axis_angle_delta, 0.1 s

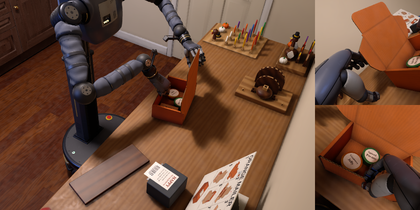R 444 -22 63, -17 18 -97, 97 19 -13, 0, tips 14 39 124, 21 51 124, 6 51 124, -10 42 57, -22 41 51. L 513 189 134, 53 -38 -76, -62 44 -65, 73, tips 15 -2 124, 20 -90 126, 4 -91 125, -12 -91 122, -28 -93 108. Base. Camera 999 -1115 1118, -34 65 -68, 86 51 6

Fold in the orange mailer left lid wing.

right position: -0.1 -0.2 -0.8; rotation: -0.48 0.88 -0.02 0.5; thumb: 0.7 3.6 -2.0; index: -0.1 -1.6 -0.8; middle: -0.2 -1.6 -1.0; ring: 0.0 0.0 0.0; little: 0.1 0.0 0.0
left position: -1.6 -2.0 0.0; rotation: 0.03 0.00 1.00 5.8; gripper: 7.4; thumb: 0.0 0.0 0.0; index: 0.1 -0.1 0.0; middle: 0.0 0.0 0.0; ring: 0.0 0.1 0.0; little: 0.0 0.0 0.1
base: 0.0 0.0 0.0
